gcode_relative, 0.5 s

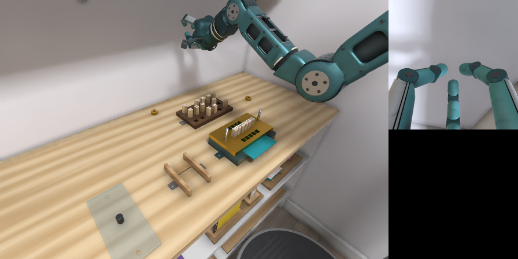R 731 49 1101, 100 -7 -6, 3 -29 96, 22, tips 0 -19 152, 17 10 152, -17 10 152. Base. Camera 95 487 1261, 62 -47 -63, -58 -81 2

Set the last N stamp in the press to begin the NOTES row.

G91 G1 X2.6 Y-63.0 Z-91.7 A35.8 B24.0 C-30.3 S21.9
